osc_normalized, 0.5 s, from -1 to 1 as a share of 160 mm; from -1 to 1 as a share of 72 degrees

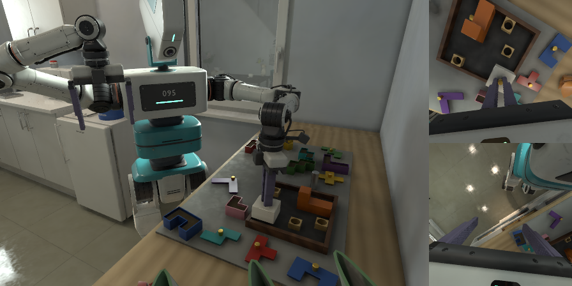R 284 -215 304, 0 0 -100, 0 100 0, 128. L 545 190 94, 0 -1 -100, 97 -25 0, 13. Base. Camera 1085 -170 537, -87 32 -38, 35 94 -1

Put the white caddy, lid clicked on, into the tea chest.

[0.000, 0.000, 0.000, 0.000, 0.000, 0.000, -1.00, 0.000, 0.006, -0.071, 0.000, 0.000, 0.000, 1.00, 0.000, 0.000, 0.000]
